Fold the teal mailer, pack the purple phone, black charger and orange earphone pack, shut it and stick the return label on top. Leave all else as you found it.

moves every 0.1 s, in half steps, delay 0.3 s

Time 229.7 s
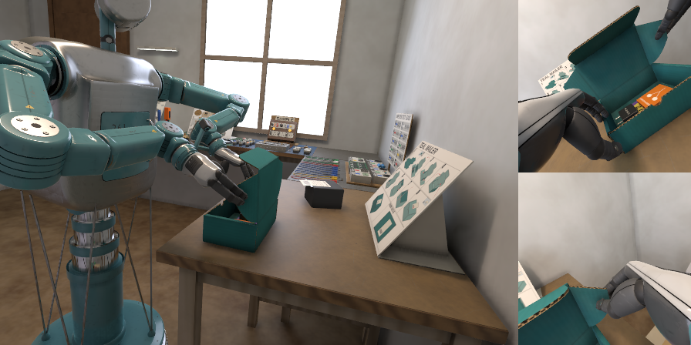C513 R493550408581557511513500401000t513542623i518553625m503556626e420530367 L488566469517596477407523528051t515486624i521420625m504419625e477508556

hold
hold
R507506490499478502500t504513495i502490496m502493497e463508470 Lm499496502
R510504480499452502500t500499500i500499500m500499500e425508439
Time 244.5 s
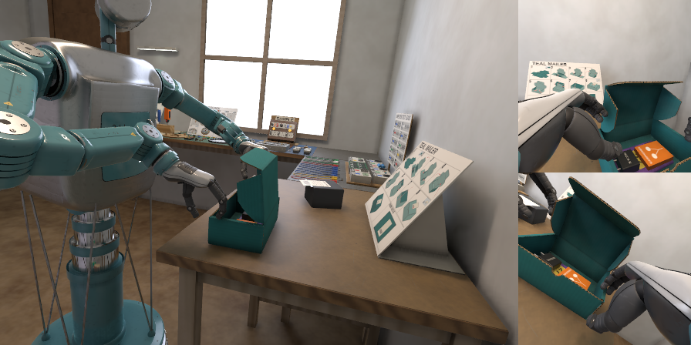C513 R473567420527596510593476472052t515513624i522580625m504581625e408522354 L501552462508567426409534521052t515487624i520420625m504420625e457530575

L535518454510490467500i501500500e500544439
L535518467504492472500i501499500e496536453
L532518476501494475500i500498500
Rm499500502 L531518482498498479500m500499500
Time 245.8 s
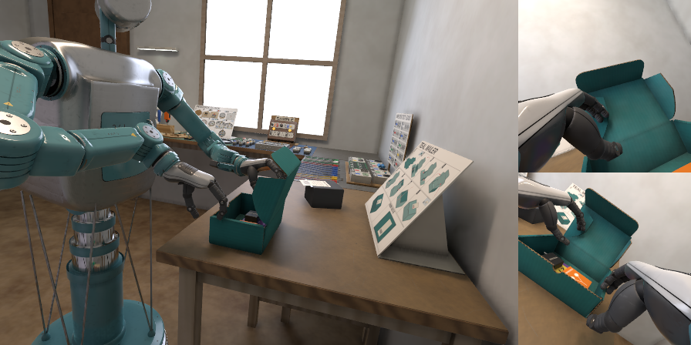C513 R474567420527596510593477472053t515513624i522580625m504582626e408523354 L513558449541561432428567517052t515487624i521420626m504420626e455547555

Rm500496500 L487492509498502514500
L466478523497506530500
L453474536498508541500
Rm500496501 L448476540497510543500
L450482545497508543500m500501500e508440563
L453486552498506541500m500502500e502436563
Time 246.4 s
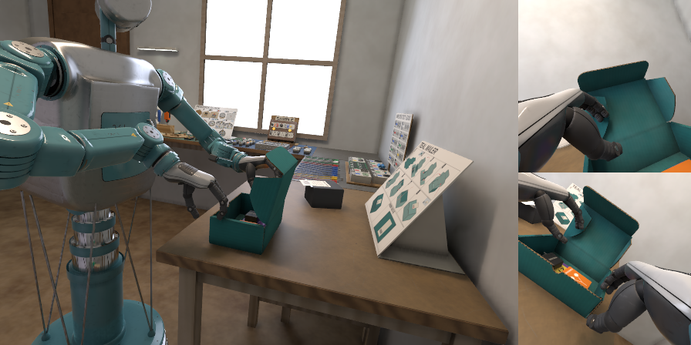C513 R474567420527596510593477472053t515513624i522580625m504582625e408523354 L507555453527566430418553518053t515487624i521420626m504418625e457541562

L460490561508502536500
Rm500495500 L469490568522498530500
L478476564523498526500
L484454554516498522500
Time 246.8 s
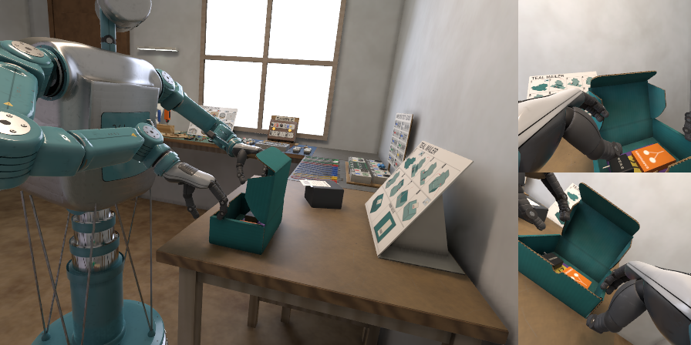C513 R474567420527596510593477472053t515513624i522580625m504581625e408522354 L497552462507569428407531521052t515487624i521420626m504419625e457528575

L494428532506500514500
L507408504497502510500
L520398483494502506500
L530398471e542466467
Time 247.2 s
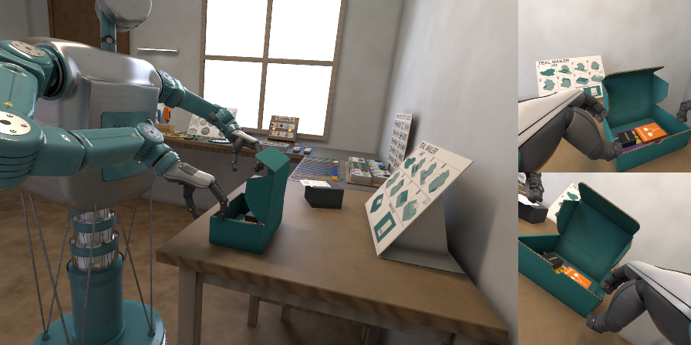C513 R474567420527596510593477472053t515513624i522580625m504581625e408522354 L493545475496578438403512522052t515487624i521420626m504420625e458515583

Rm499494500 L539418453501500504500e557470444
L552446434502500507500
L560476420503500511500
Rm500494501 L564498413502500513500
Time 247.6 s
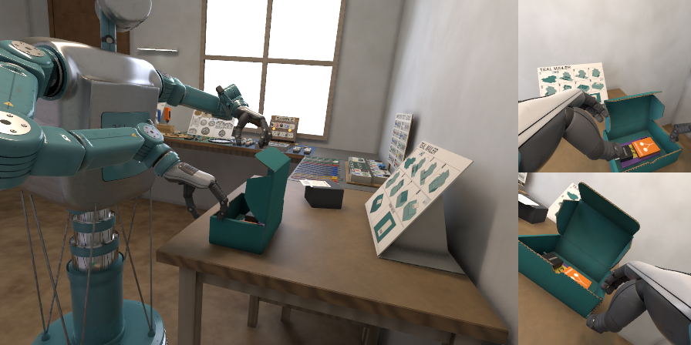C513 R474567420527596510593477472053t515513624i522580625m504581625e408522354 L497524471492576436403509523052t515487624i521420626m504420625e466508576

Rm500494501 L567508410502500513500
L567512410503500511500
L547510435502498507500
L521506471
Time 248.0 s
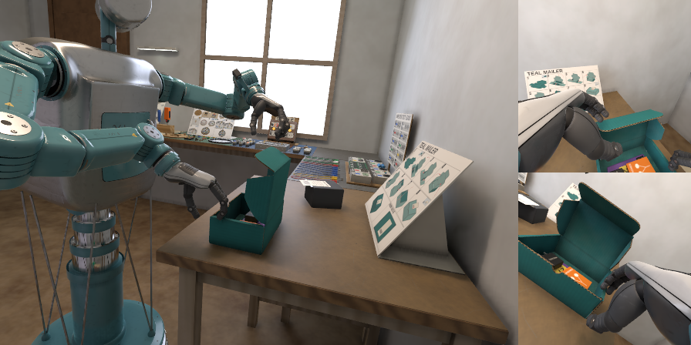C513 R474567420527596510593477472053t515513624i522580625m504581625e408523354 L509519454485577437403500523052t515487624i521420626m504420625e478507555

Rm500494500 L506502495500498500500
hold
L502502501
L501506496
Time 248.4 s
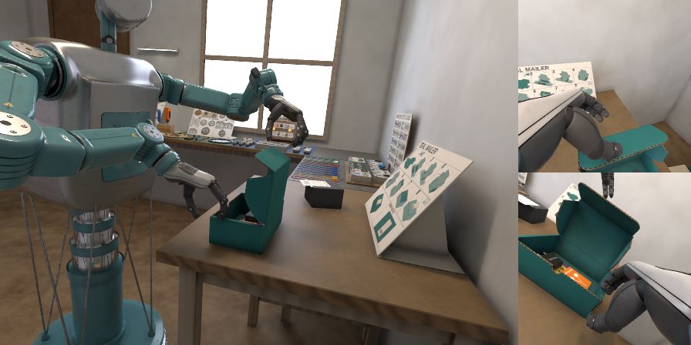C513 R474567420527596510593477472052t515513624i522580625m504581626e408523354 L517521443481577439403495523052t515487624i521420626m504420625e481507545

L499516483504502501500
L499526468508506502500
L499530462510506503500
L497530463510506503500e505494462
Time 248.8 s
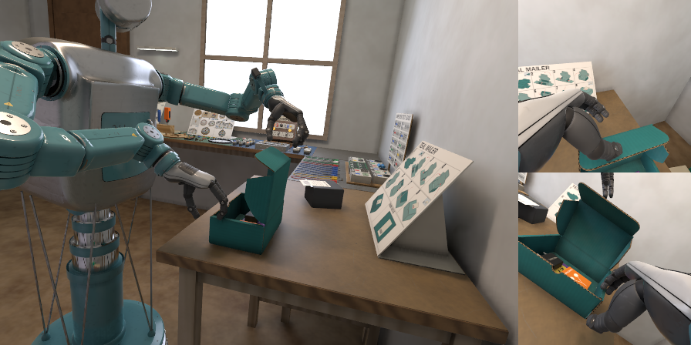C513 R474567420527596510593477472052t515513624i522580625m504581626e408523354 L517521443481577439403494523052t515487624i521420626m504420625e481507543

L494530467510506503500
L489532474510506501500
L483534488511504504500
L475534501511502504500
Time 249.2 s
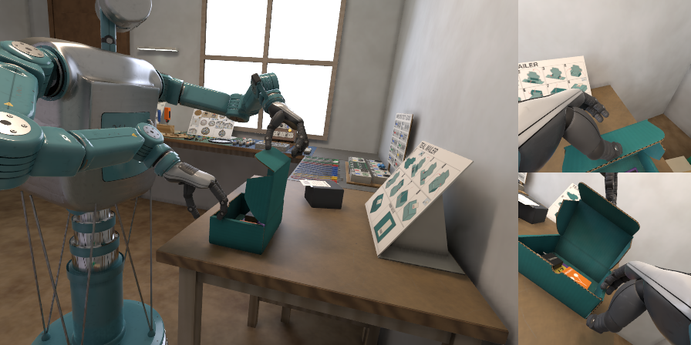C513 R474567419527596510593477472052t515513624i522580625m504581625e408522354 L516528434476581446404490527052t515487624i521420626m504420625e482506535

L467526506510500503500
Rm500494499 L461518511508500502500
L459514512507502504500
L459514512
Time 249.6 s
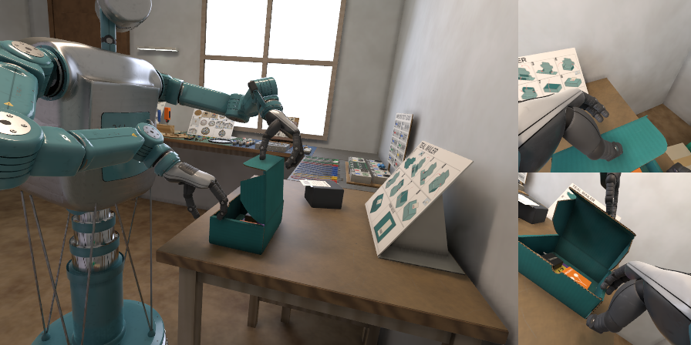C513 R474567419527596510593477472052t515513624i522580625m504581625e408522354 L511534434473584452405486529052t515487624i521420626m504420625e482508533

L461522511504500501500
L464528510
Rm500493500 L468532509501500498500t500499500
R494512500 L472538508497500495500
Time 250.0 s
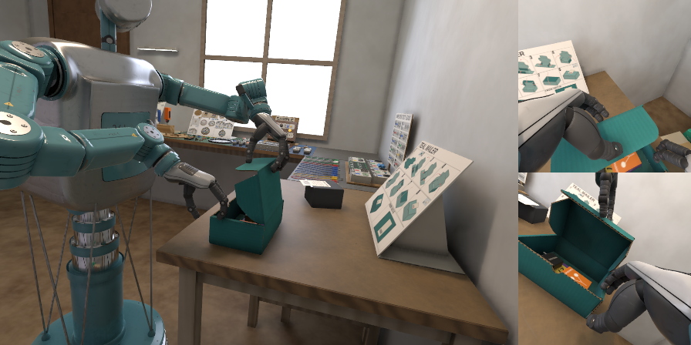C513 R474567419527596510593477472053t515513624i522580625m504581625e408523354 L501538437472585456406483528052t515487624i521420626m504419625e481510536

R493506496e497490495 L477540506497500491500m499502500e492520519
R491498487m499492500 L480542504496502486500
R492486477i500503500 L482544503496502484500m499502500
R492472464m500502500 L489536501495500484500t500495500i500503500
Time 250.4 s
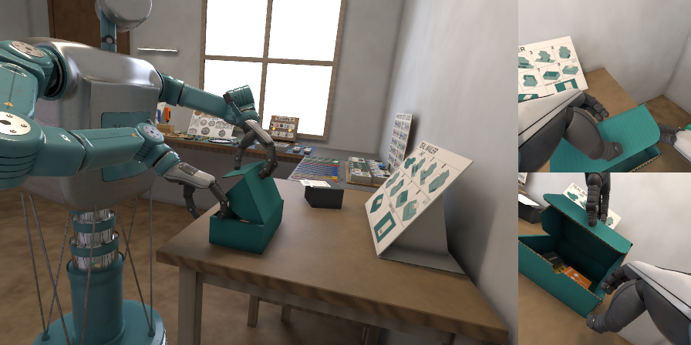C513 R474567419527596510593477472052t515513624i521579625m505582625e408522354 L497543438475586455405487528054t515487624i521420626m505416625e480514540

R488464457m500506500 L493532502495500484500t500491499i500505499
R485460447 L498530501496500484500
R484464443m500503500 L499528502496500486500m500502500
R483470438 L500526500497498489500
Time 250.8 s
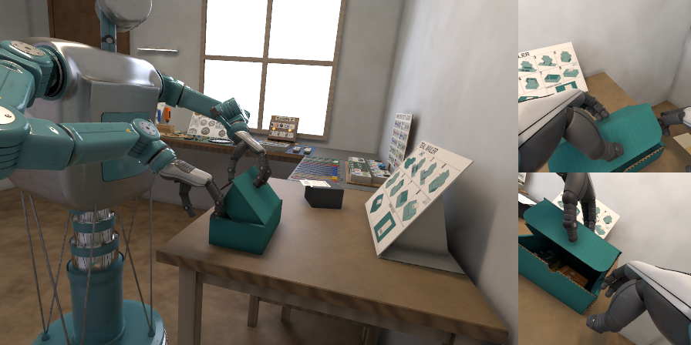C513 R471562413525596510594479472051t515513624i521581625m504577625e402517349 L494551439487586451404502529053t516487624i521423625m504415625e477519543

R483474438 L500526500499498491500t500495500
R485478445 L500522500498500493500t499497500i500499501m499502500
R491488468 L502516501t500498500i500498501
Lt500498500m499501500
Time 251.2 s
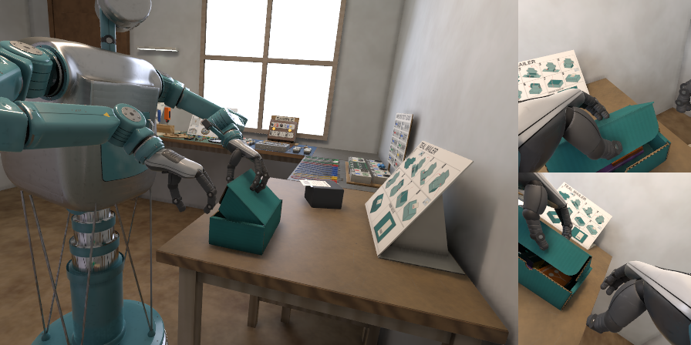C513 R468556402525596511594479472052t515513624i521581625m504580625e389509342 L493555439495586449405511528050t516485624i521425625m505415625e475524544

Lt500499500i500498500
R502500501
L502506499502500501500t500496500i499500500
L497512497507496492500t500492499i499503499m499503500
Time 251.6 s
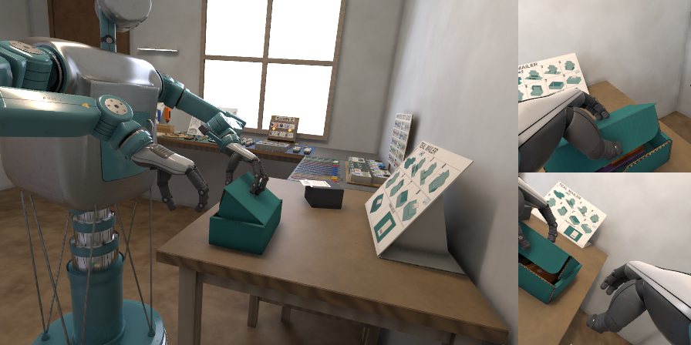C513 R466554396525596511594479472052t515513624i521581625m504580625e384506341 L493556439497585448405514529053t516487624i521423626m505414625e475525544

L488520492512492481500
L483522493517492486500i500502500
L481522494519496500500
L483520495528496517500e513480456
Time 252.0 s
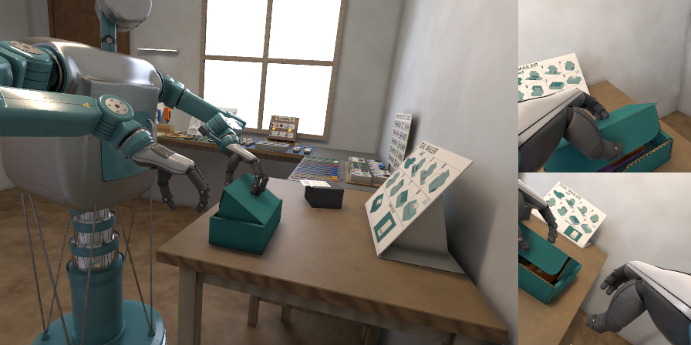C513 R466554396525596511594479472052t515513624i521581625m504580625e384506341 L492558439505587452406520527052t515486624i521423625m504414625e474527541

L485522495539496531500e520466441
L489522495537498530500t501494500i500502500m500508500
L494524498526500525500m500508500
L498516499512502514500t500506500i500495500m500506500
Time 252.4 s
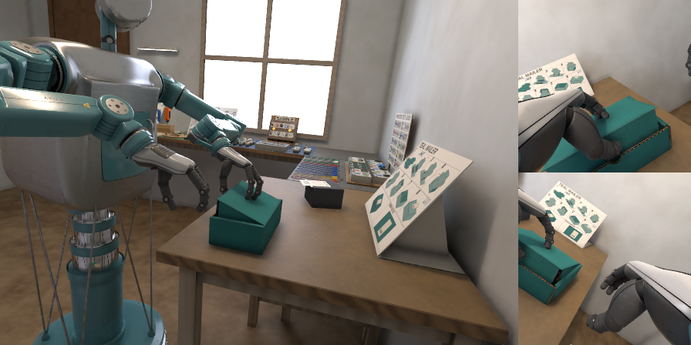C513 R466554396525596511594479472052t515513624i521581625m504580625e384506341 L489561438502594466404511526052t515484624i521424625m504410625e477523532

Lm500505500
L498490508500500500500m500505501
R501502498500498500500 L498464520499500498500t500502501m499506501
R494500492498492501500 L503452545500508494500m500502500
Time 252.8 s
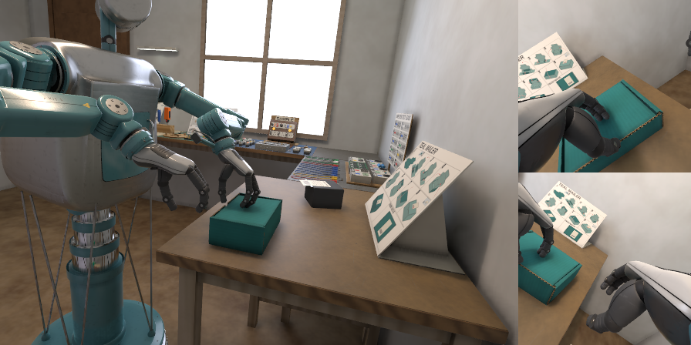C513 R466554396525596511594479472052t515513624i521581625m504580625e384506341 L488564438489598481404494527048t515483624i521423625m505417625e478522527

R484498485495482503500 L504466576502520492500m500499500
R477500478494474506500 L504482597502528492500m500498500e492474615
R475500478494470506500 L503492607504530493500e480472626
R476500476492470506500 L503496607504530493500m500499500e468472626
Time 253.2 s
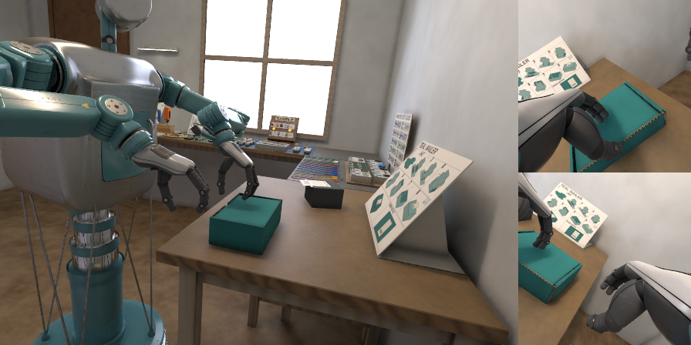C513 R465554395523597511595480476052t515513624i521581625m504580625e380505340 L488558445491598482405497531050t515486625i521420625m504422625e479518537

R477500474492470506500 L503496607504530493500e456470624
R477500474494470506500 L503496607504532493500e444466621
R476500476494470506500 L502496609504532493500e432462613
R476500476492472506500 L502496609506530494500e424458604
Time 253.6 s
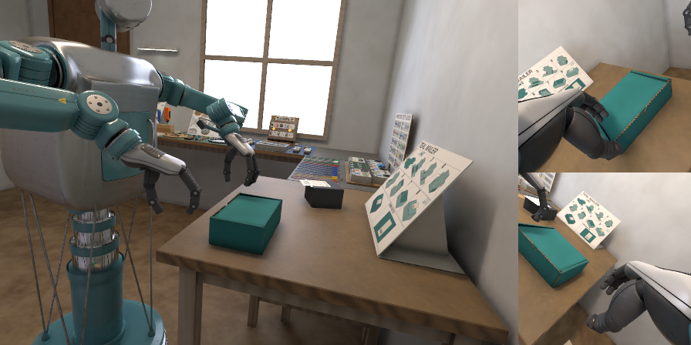C513 R460554390517598509599483498052t515513624i521581625m504580625e370499339 L488556468494599486414502551051t515486625i521420625m504420625e472512564

R476500476493470504500i500499500 L503496607506530494500
R476500476492470506500 L503496607504532493500
R476500476492470506500 L504496610504532493500
R476500476492470506500 L504496610504530493500
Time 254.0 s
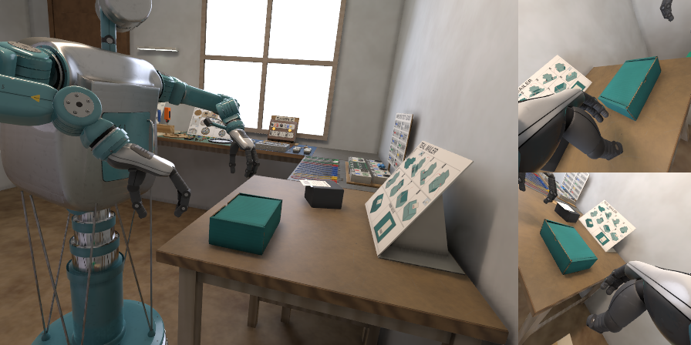C513 R454554385511599507597488520052t515513624i521581625m504580625e363496340 L489555491497600491428504569051t515486625i521420625m504420625e456504587

R476500476492470506500 L503496607505530491500
R482500484494478505500 L502496576504522493500
L503500532
L501502504502504501500
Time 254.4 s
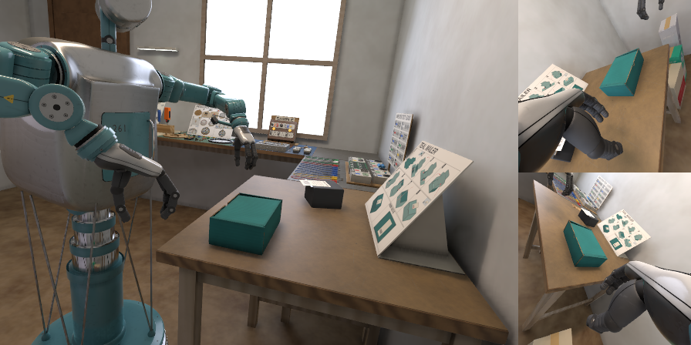C513 R449554379506600504591493541052t515513624i521580625m504580625e358495341 L490554515501600494446506584051t515486625i521420625m504420625e437496600

hold
R500500500
hold
hold
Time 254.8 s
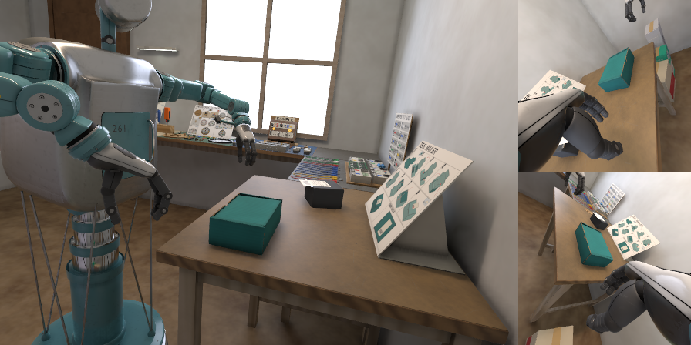C513 R447554378504600503588495548052t515513624i521580625m504580625e358495341 L490554522503600495452506588051t515486625i521420625m504420625e435495601

L499500502
hold
R498500501
hold
R500500500
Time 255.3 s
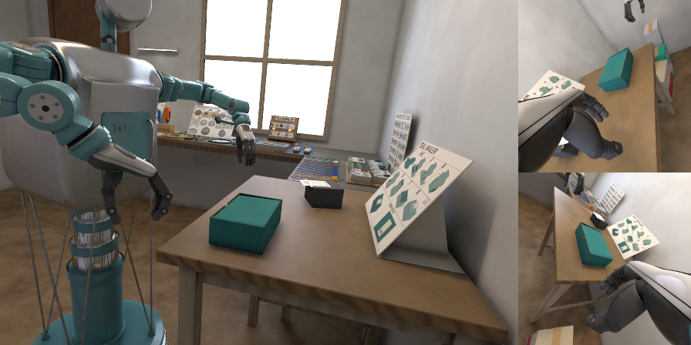C513 R447554378504600503588495548052t515513624i521580625m504580625e358495341 L490554522503600495452506588051t515486625i521420625m504420625e434494601

hold
L504500499499494498500t500496500i500504500m500504500
L520498496492480485500t500496499i500502500m500501500
L532496491487466473500t500499500i501500500
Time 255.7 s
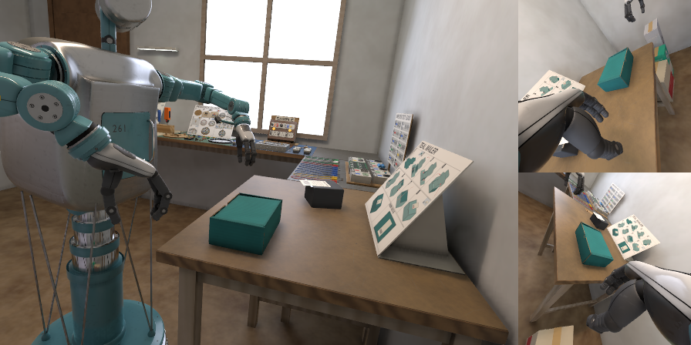C513 R447554378504600503588495548052t515513624i521580625m504580625e358495341 L490554522503600495452506588051t515486625i521420625m504420625e434494601

L533494487484464470500t500499500i500501500m500501500
L532494485484466472500t500492499i500506499m500504499
L534494485485466473500t500498500i500503500m500503500
L534494485485466473500t500493499i500504500m500502500
